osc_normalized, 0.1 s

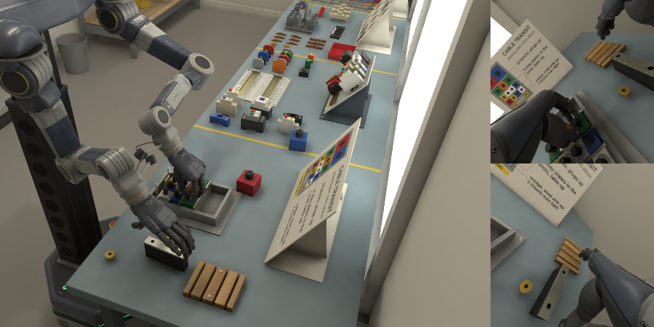R 480 -314 97, -1 -9 -100, 100 -10 0, 96, tips 15 -36 106, 21 130 107, 4 130 108, -12 131 105, -31 124 85. L 462 -114 78, 1 1 -100, -98 18 0, 14, tips 14 -31 124, 24 -60 125, 6 -62 125, -10 -43 56, -22 -42 50. Base. Camera 877 -953 960, -22 74 -63, 95 32 5

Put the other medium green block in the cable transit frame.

[0.000, 0.000, 0.000, 0.000, 0.000, 0.000, -1.00, 0.000, 0.000, 0.000, 0.000, 0.000, 0.000, 0.000, 0.000, 0.000, 0.000, 0.000, 0.000, 0.000, 0.000, 0.000, 0.006, 0.014, 0.050, 0.000, 0.000, 0.000, 0.46, 0.000, 0.029, 0.000, -0.001, -0.039, -0.001, 0.000, -0.032, -0.001, 0.001, 0.007, 0.014, 0.000, 0.000, 0.000, 0.000, 0.000, 0.000]
